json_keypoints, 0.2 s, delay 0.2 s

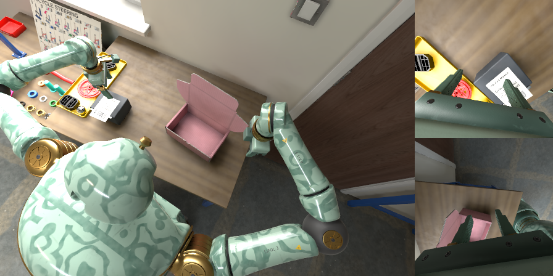R 497 -213 1008, -1 -1 -100, -88 -47 1, 50. L 442 416 895, 9 -4 -100, -73 -68 -3, 91. Base. Camera 191 -155 1641, 36 12 -93, 53 -84 10
{"right": {"points": [498.7, -212.2, 1128.0, 528.0, -196.6, 1007.5, 466.4, -229.6, 1008.6]}, "left": {"points": [431.4, 421.4, 1014.6, 401.1, 378.3, 893.3, 482.8, 454.0, 897.2]}, "base": [0.0, 0.0, 0.000]}

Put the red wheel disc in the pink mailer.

{"right": {"points": [498.7, -211.9, 1127.7, 528.0, -196.4, 1007.2, 466.5, -229.6, 1008.2]}, "left": {"points": [421.5, 514.7, 1015.2, 369.8, 482.2, 894.1, 480.8, 542.7, 896.5]}, "base": [0.0, -0.1, 0.000]}
